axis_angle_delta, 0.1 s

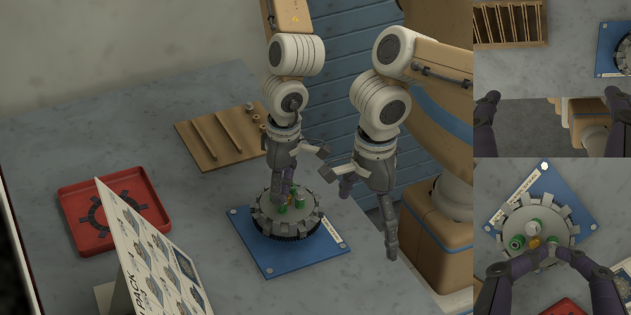R 382 -59 125, 0 0 -100, 70 71 0, 6, tips 0 -12 145, 0 11 145. L 347 172 249, 0 0 -100, 0 -100 0, 126, tips 0 75 146, 0 -74 147. Base. Camera 859 921 1128, -28 -71 -64, -92 39 -3

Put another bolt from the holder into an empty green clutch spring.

right position: 0.0 -0.1 0.0; rotation: 0.00 0.00 -1.00 26.3; gripper: 0.0; thumb: 0.0 0.1 -0.1; index: 0.0 -0.2 -0.1
left position: 0.0 0.0 0.0
base: 0.0 0.0 0.0
